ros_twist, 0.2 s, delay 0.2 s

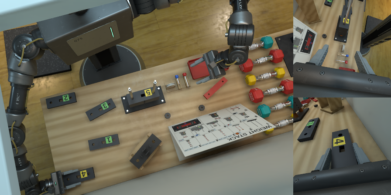R 631 -385 16, 16 90 -41, 98 -18 0, 56. L 444 342 286, -10 -64 -76, -99 15 0, 72. Base. Camera 620 11 1311, -16 8 -98, 42 91 0

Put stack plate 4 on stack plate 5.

right_twist: {linear: {x: -0.001, y: 0.000, z: 0.060}, angular: {x: 0.00, y: 0.00, z: 0.00}}
right_gripper: {position: 0.046}
left_twist: {linear: {x: 0.000, y: 0.000, z: 0.000}, angular: {x: 0.00, y: 0.00, z: 0.00}}
left_gripper: {position: 0.072}
cmd_vel: {linear: {x: 0.000, y: 0.000}, angular: {z: 0.00}}
